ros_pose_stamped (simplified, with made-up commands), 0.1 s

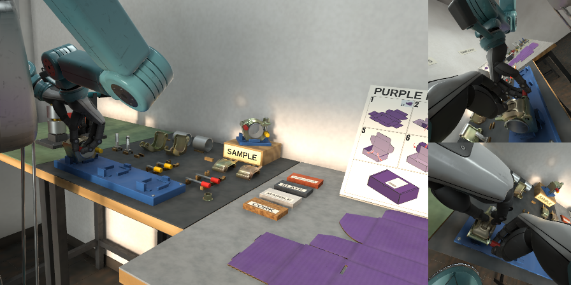R 330 34 72, -26 17 -95, 93 -22 -29, 4, tips 14 38 124, 21 60 126, 4 53 124. L 368 81 104, 16 -41 -90, -31 84 -44, 2, tips 15 -39 123, 24 -56 126, 6 -56 126. Base. Camera -204 -741 335, 80 54 -25, 57 -82 6
right_pose: {position: {x: 0.3301, y: 0.0344, z: 0.0724}, orientation: {x: -0.779, y: -0.608, z: 0.052, w: 0.147}}
right_gripper: {position: 0.0037}
right_thumb: {thumb_x: 0.0137, thumb_y: 0.0379, thumb_z: 0.1239}
right_index: {index_x: 0.0210, index_y: 0.0599, index_z: 0.1259}
right_middle: {middle_x: 0.0038, middle_y: 0.0532, middle_z: 0.1245}
left_pose: {position: {x: 0.3676, y: 0.0808, z: 0.1041}, orientation: {x: -0.171, y: 0.959, z: -0.224, w: 0.042}}
left_gripper: {position: 0.0019}
left_thumb: {thumb_x: 0.0152, thumb_y: -0.0394, thumb_z: 0.1233}
left_index: {index_x: 0.0239, index_y: -0.0564, index_z: 0.1256}
left_middle: {middle_x: 0.0062, middle_y: -0.0561, middle_z: 0.1257}
base: {forward: 0.0000, left: 0.0000, turn_left: 0.000}

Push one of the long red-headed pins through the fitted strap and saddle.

right_pose: {position: {x: 0.3310, y: 0.0388, z: 0.0718}, orientation: {x: -0.777, y: -0.610, z: 0.049, w: 0.150}}
right_gripper: {position: 0.0000}
right_thumb: {thumb_x: 0.0157, thumb_y: 0.0470, thumb_z: 0.1209}
right_index: {index_x: 0.0201, index_y: 0.0506, index_z: 0.1226}
right_middle: {middle_x: 0.0039, middle_y: 0.0511, middle_z: 0.1235}
left_pose: {position: {x: 0.3674, y: 0.0825, z: 0.0973}, orientation: {x: -0.171, y: 0.959, z: -0.222, w: 0.042}}
left_gripper: {position: 0.0159}
left_thumb: {thumb_x: 0.0122, thumb_y: -0.0253, thumb_z: 0.1262}
left_index: {index_x: 0.0238, index_y: -0.0561, index_z: 0.1251}
left_middle: {middle_x: 0.0062, middle_y: -0.0566, middle_z: 0.1249}
base: {forward: 0.0000, left: -0.0003, turn_left: 0.000}
